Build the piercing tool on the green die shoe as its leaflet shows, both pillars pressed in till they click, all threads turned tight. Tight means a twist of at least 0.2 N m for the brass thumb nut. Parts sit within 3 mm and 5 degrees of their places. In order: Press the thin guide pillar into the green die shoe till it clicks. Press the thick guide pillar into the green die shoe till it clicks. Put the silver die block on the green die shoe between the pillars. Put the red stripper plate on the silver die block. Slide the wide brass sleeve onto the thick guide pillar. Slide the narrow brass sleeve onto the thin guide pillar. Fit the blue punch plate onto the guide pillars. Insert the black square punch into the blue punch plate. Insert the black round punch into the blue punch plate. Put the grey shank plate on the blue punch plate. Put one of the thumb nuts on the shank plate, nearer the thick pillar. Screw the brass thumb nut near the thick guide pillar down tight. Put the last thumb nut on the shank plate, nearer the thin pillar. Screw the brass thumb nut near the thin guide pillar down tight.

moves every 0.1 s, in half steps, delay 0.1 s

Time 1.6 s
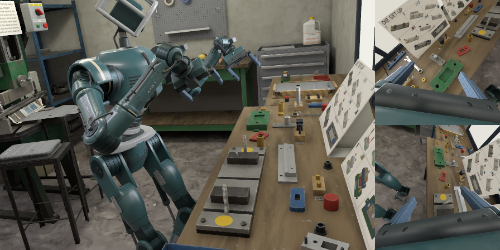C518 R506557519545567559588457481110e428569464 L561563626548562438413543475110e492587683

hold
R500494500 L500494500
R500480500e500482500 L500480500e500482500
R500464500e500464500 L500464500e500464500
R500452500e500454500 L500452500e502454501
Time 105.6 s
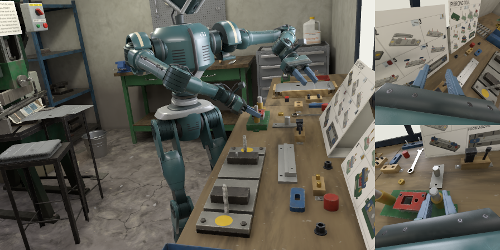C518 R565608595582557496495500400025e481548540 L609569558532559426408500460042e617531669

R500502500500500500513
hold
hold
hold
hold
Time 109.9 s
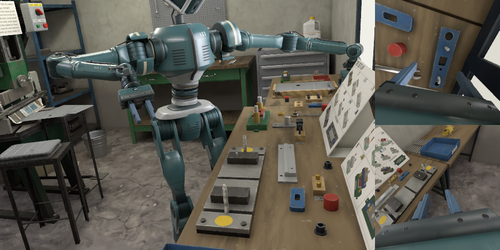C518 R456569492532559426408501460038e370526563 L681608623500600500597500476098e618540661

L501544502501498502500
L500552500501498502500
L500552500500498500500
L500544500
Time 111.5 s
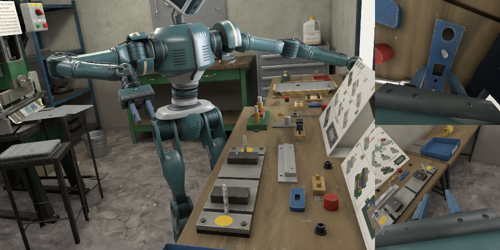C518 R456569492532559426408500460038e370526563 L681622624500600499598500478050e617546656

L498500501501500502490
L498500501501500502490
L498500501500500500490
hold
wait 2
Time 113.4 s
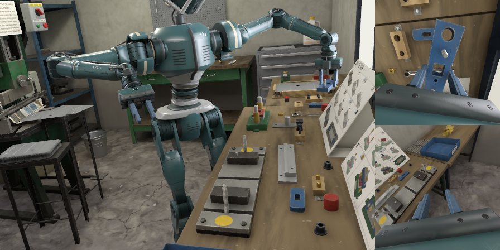C518 R456569492532559426408500460038e370526563 L650589629499600500579501438050e607507685

L414454447498530499500
L416462438499530498500
L420472429500530500500
L426480423498530501500
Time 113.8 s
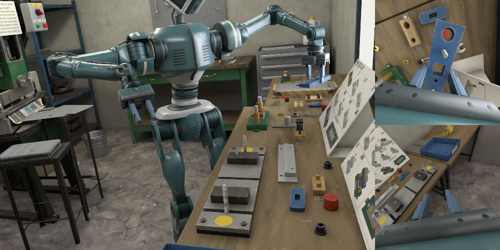C518 R456569492532559426408500460038e370526563 L631582617500600501564500423050e608507684

L433488417498530501500
L439494415498528501500
L450500425498524501500
L465500441498518501500
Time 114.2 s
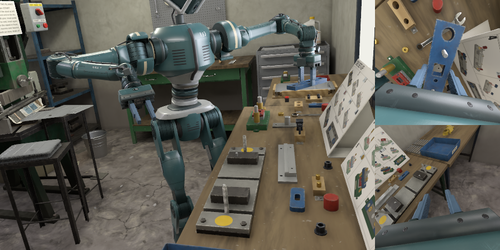C518 R456569492532559426408500460038e370526563 L618582600500600501546501411050e616526673

L480498466498510501500
L491494484498504501500
hold
hold
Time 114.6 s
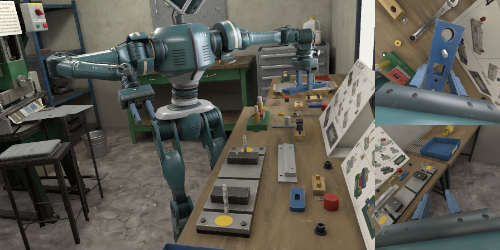C518 R456569492532559426408500460038e370526563 L614583594500600500540500408050e617533668

hold
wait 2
L497492503
hold
hold
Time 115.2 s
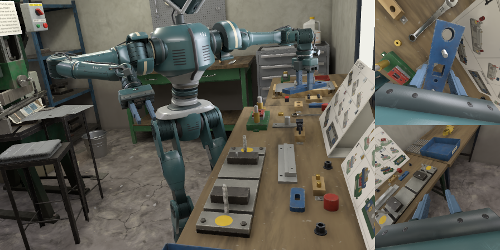C518 R456569492532559426408500460038e370526563 L614583594500600500540500408050e617532669

hold
hold
B500498502
B501495506
B502492511
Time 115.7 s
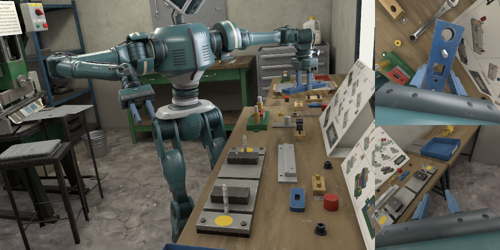C518 R456569491533559426408500460038e370526561 L614583595500600500540500409050e616532669

B503488515
B504485519
B505482524
B505479528
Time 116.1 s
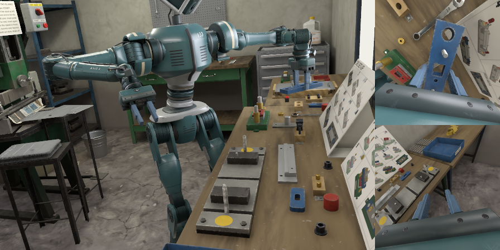C518 R459569486537559428411500455038e369526551 L611583598500600500545500411050e609532672

B506475531
B507473534
B508471537
B509469541
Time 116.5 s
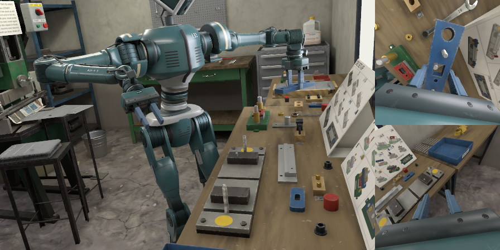C518 R465569476544559432416500446038e369526532 L605583603500600500554500416050e595532677

B509467543
B509465546
B510464547
B511462549
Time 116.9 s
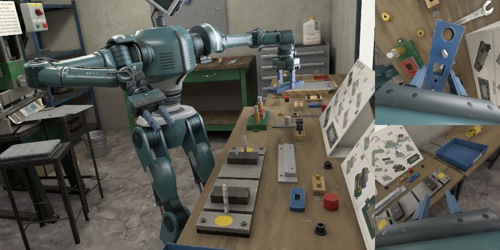C518 R475569465553559439424500435038e372526508 L596583610500600500565500424050e577532682

L499492498 B511461549
B510461550
B511461551
B511461550
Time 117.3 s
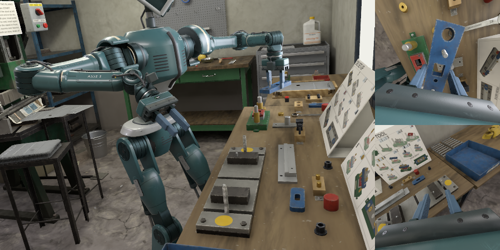C518 R487569454561559447435500424038e379526481 L585583615500600500576500435050e555532684

B511462550
B510462550
B510463548
B510464546
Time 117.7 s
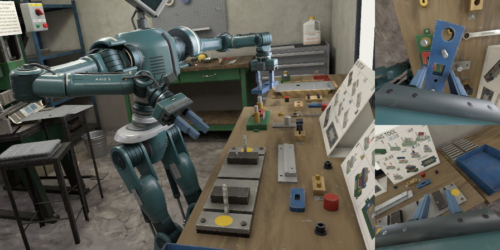C518 R501569446568559457446500416038e390526456 L574583619500600500585500447050e535532683

B510466544
B509467542
B508470539
B507472536
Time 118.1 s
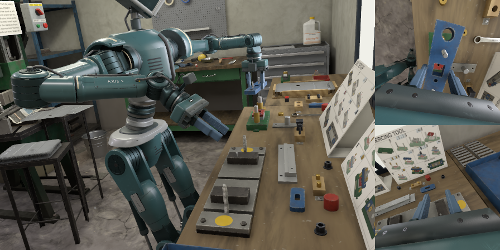C518 R514570440573559466458500409038e403526436 L564583621500600500591500458050e517532679

B507474533
B506477530
B505480527
B504483522
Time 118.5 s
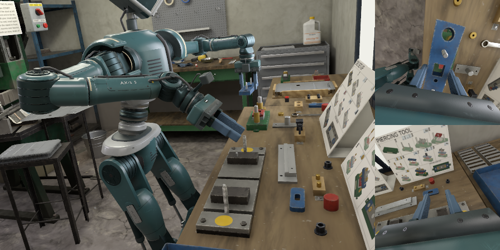C518 R524570437576559473466500406038e413526423 L557583622500600500594500466050e505532675

B503486517
B503490513
B502493509
B501496505
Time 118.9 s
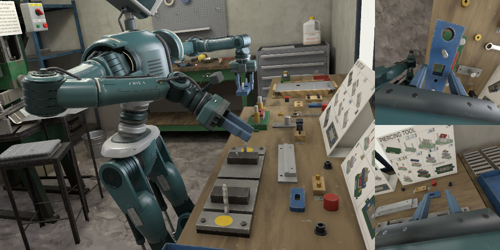C518 R528570435577559476470500405038e418526417 L554583622500600500595500470050e499532673

hold
hold
hold
hold
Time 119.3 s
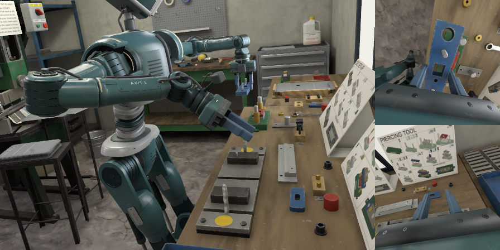C518 R528569436577559476470500404038e418526416 L554583622500600500596500471050e499532673

hold
L511500495
L526510489
L545522481500502500500
L554530478
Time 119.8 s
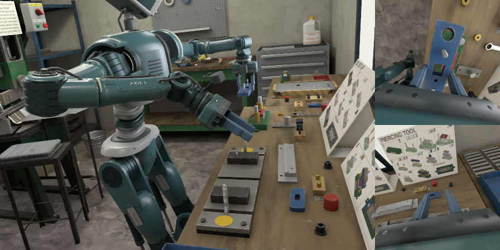C518 R528569435577559476470500404038e418526416 L557585621500600500596500470050e504540669

L550528478
L539518483501500498500
L522504490
L509496495
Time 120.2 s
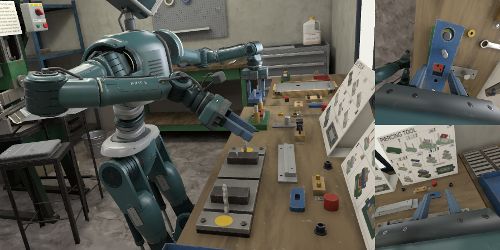C518 R528570435577559476470500405038e418526416 L567593617500600500595500470050e510548663

L502492499
hold
hold
L494496500500498500500
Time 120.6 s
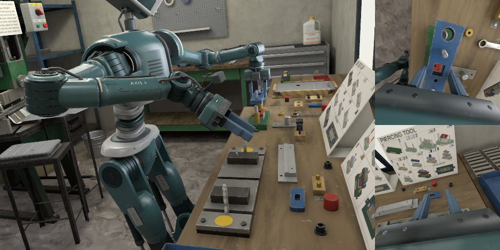C518 R528570435577559476470500404038e418526416 L568593617500600500595500470050e510548663

L489500499501496502500
L491502498
L498500499
hold
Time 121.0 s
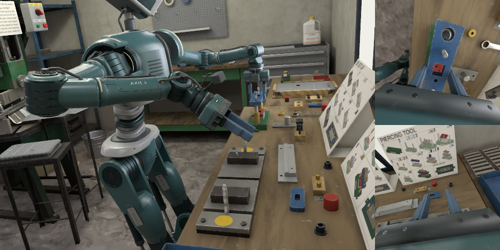C518 R528570435577559476470500404038e418526416 L567595617499600500596501472050e510549663

hold
L498492499
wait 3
L500494500
L500498500498500499500
L499502498
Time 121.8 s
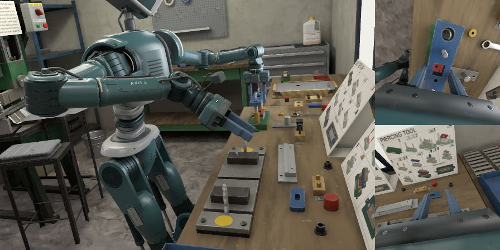C518 R528570435577559476470500404038e418526416 L567595617499600500596501472050e509549663

L498502501500500500500
hold
hold
hold
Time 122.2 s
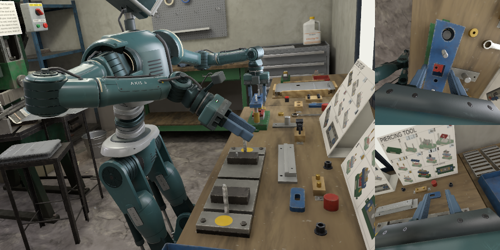C518 R528570435577559476470500404038e418526416 L567597617499600500596501472050e509549663

L498500499
L498510501
L498518501
L500518500
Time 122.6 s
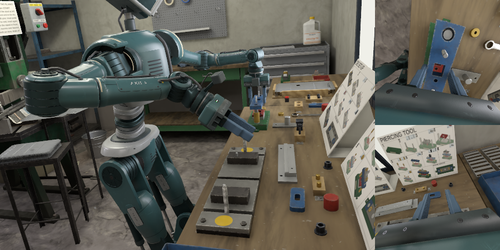C518 R528570435577559476470500404038e418526416 L567600617499600500596501472050e509550663

L500512500
L498504501
hold
L498496501
hold
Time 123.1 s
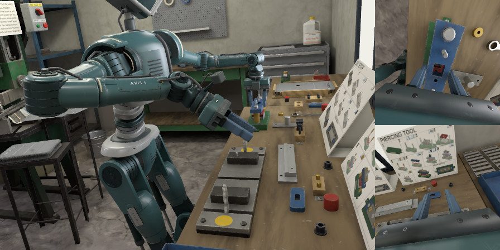C518 R528570435577559476470500404038e418526416 L567603617499600500596501472050e509551663

hold
L500502500500500500513
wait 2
L498502499
hold
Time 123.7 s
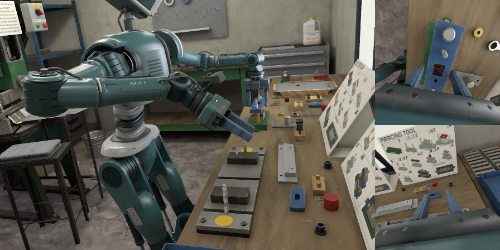C518 R528570435577559476470500404038e419526416 L567603617499600500596500472063e509551663

hold
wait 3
L502500501
hold
hold
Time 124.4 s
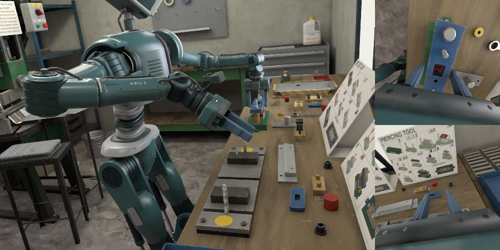C518 R528570435577559476470500404038e418526416 L567603617499600500596501472063e509551663

hold
L500488500
L502470499502502499489
L505440495507514496500
L508416485515526494500
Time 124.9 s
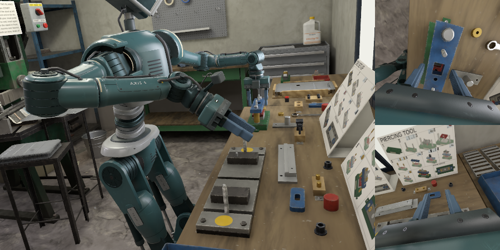C518 R528569435577559476470500404038e418526416 L567599617500600501595501470054e510550663

L514404475522538490500
L518402468527548486500e550474469
L522406461528552482500e550454471
L524410454525552478500e546450470
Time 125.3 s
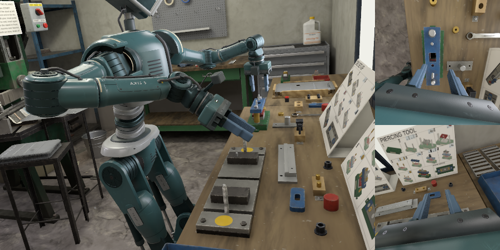C518 R528570435577559476470500405038e418527416 L570579611511598516582500443052e520544657

L529420442523552477500e545448467
L534434428520552476500e544450463
L539464416518552474500e540472458
L539496410515552473500e532498458
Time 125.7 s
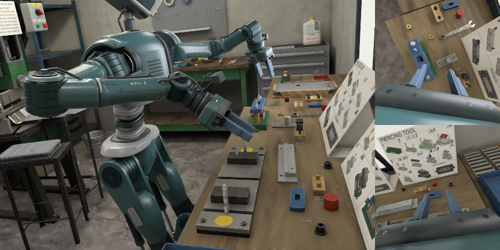C518 R528570435577559476470500404038e418527416 L577564598535591522554500416052e529535648

L536532413512552470500e517518472
L532558420508552469500
L528574430504552470500
L525582435501552468500
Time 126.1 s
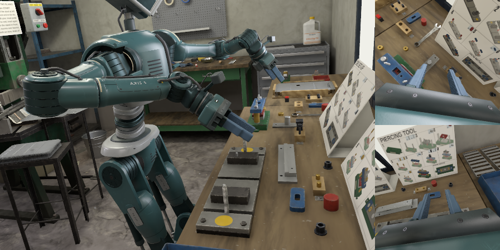C518 R528569435577559476470500405038e418526416 L585572580560579512519500402052e531540644

L523584442499552467500
L518584445496550470500
L512572455495542474500
L508554469495532481500
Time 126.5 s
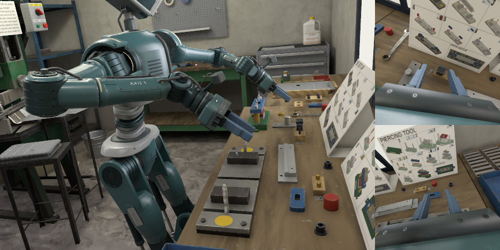C518 R528569435577559476470500404038e418526416 L590589568576563486482500402052e527549646

L503532482495520489500
L500516494497510497500
hold
hold
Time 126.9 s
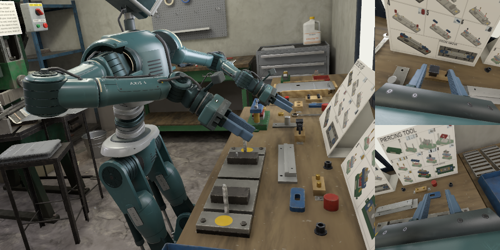C518 R528569435577559476470500404038e418526416 L591595564578557475469500405052e526551648

hold
L508512500500496500500
L518526499500494500500
L528536496500494500500
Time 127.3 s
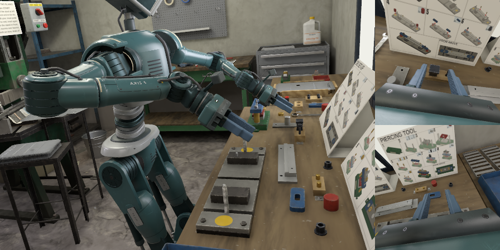C518 R528569435577559476470500404038e418526416 L592597564578557476471500404052e526552646

L532540495500494500500
L531542493
L527536492
L515520496
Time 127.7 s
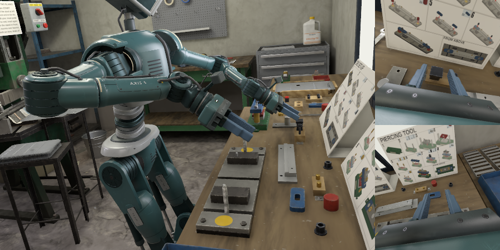C518 R528569435577559476470500404038e418526416 L599605563579558479474500403052e528556641

hold
hold
L500498500500500500460
L500500500500500500460
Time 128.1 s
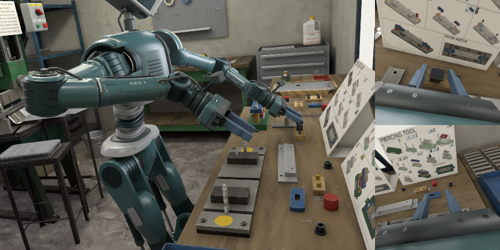C518 R528569435577559476470500404038e418526416 L600607563579558479474500403048e528557641

L500500500500500500460
L500500500500500500461
L500500500
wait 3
L500486500
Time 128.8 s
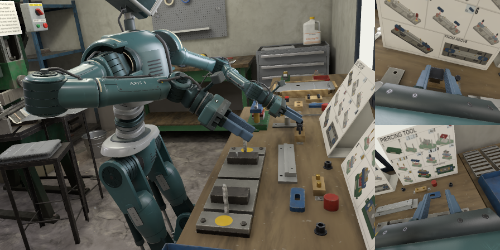C518 R528569435577559476470500404038e418526416 L600607563579558479474500403033e528557640

L500472500
L498448507
L491434519
L475432542
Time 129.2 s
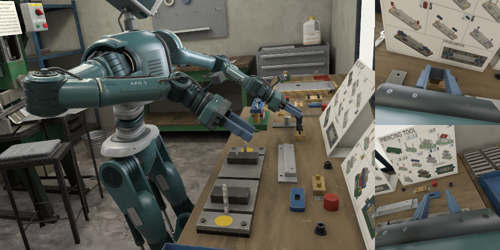C518 R528570435577559476470501404038e418526416 L599598565579558479474500403033e528552644

L462438565
L454448580
L452452582500502500500
L451456584
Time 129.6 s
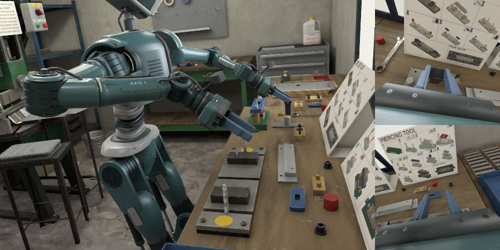C518 R528569435577559476470500404038e418526416 L589586580579558478473500404033e517543659

L453456584
L451456584
L451458584
L450462587499502498500
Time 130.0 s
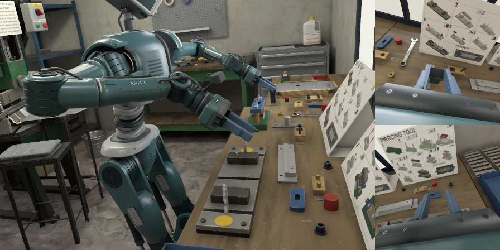C518 R528569435577559476470501404038e418526416 L579577598579558478473501404033e499530673

L450470587
L450490587
L452510580
L468532555
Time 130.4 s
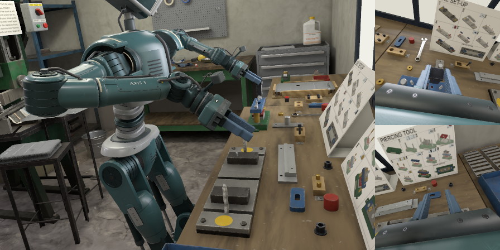C518 R528569435577559476470501404038e418526416 L568574616579557477472501404033e476517678

L483544528
L496536507
L498518501
hold
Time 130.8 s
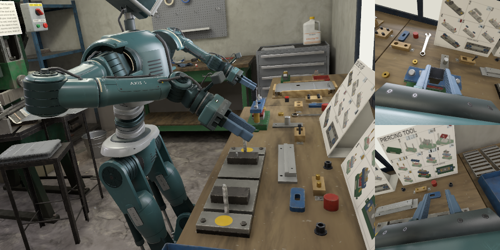C518 R528569435577559476470500404038e418526416 L566581619579557477472501404033e475517679

hold
hold
L513502501502500501500
L523504500504498501500
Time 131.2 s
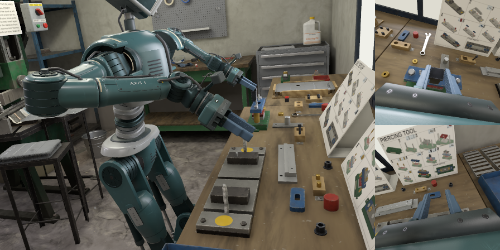C518 R528569435577559476470500404038e418526416 L567581619579558478472501404033e476518679

L520508498
L512510499
L506506498
L502502499
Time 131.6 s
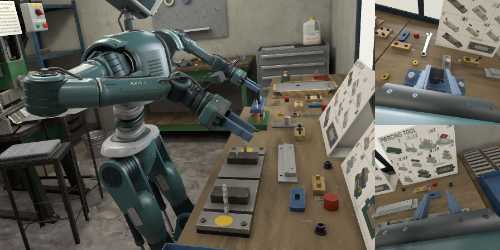C518 R528569435577559476470500404038e418526416 L570584619579558479473502404033e479520678

hold
hold
hold
L498498499502500499500
L498502499503498497500
